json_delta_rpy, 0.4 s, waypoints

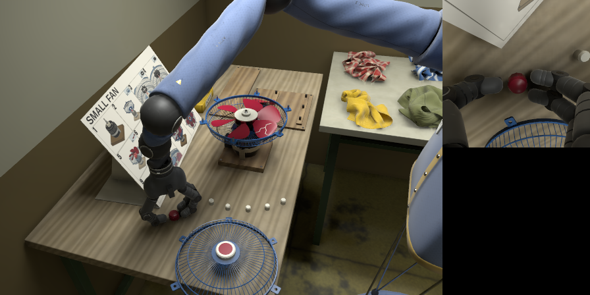R 751 221 -4, -3 -3 -100, -63 -78 4, 36, tips 0 -30 158, 15 29 161, -15 28 160. Base. Camera 316 779 782, 34 -70 -62, -91 -41 -4

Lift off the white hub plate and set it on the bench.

{"arm": {"position": {"x": -1.5, "y": -4.2, "z": 30.2}, "thumb": {"thumb_x": 0.0, "thumb_y": -0.7, "thumb_z": 0.0}, "index": {"index_x": 0.0, "index_y": 0.1, "index_z": -0.1}, "middle": {"middle_x": 0.0, "middle_y": 0.1, "middle_z": -0.1}}, "base": {"forward": 0.0, "left": -0.2, "turn_left": 0.0}}
